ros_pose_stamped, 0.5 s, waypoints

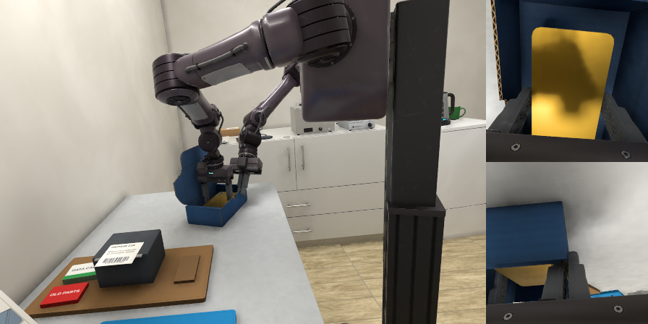R 390 -90 870, 0 64 -77, -100 0 0, 3. L 448 -26 859, 0 0 -100, 100 0 0, 74. Base. Camera -4 777 1227, 39 -89 -26, -92 -37 -10
right_pose: {position: {x: 0.3897, y: -0.0897, z: 0.8703}, orientation: {x: -0.665, y: 0.664, z: 0.243, w: 0.240}}
right_gripper: {position: 0.0026}
left_pose: {position: {x: 0.4481, y: -0.0258, z: 0.8586}, orientation: {x: -0.706, y: -0.708, z: 0.000, w: 0.001}}
left_gripper: {position: 0.0737}
base: {forward: 0.0000, left: 0.0000, turn_left: 0.000}

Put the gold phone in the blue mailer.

right_pose: {position: {x: 0.3896, y: -0.0901, z: 0.8696}, orientation: {x: -0.664, y: 0.665, z: 0.241, w: 0.243}}
right_gripper: {position: 0.0000}
left_pose: {position: {x: 0.4480, y: -0.0260, z: 0.8354}, orientation: {x: -0.704, y: -0.710, z: 0.001, w: 0.001}}
left_gripper: {position: 0.0837}
base: {forward: 0.0001, left: -0.0001, turn_left: 0.000}
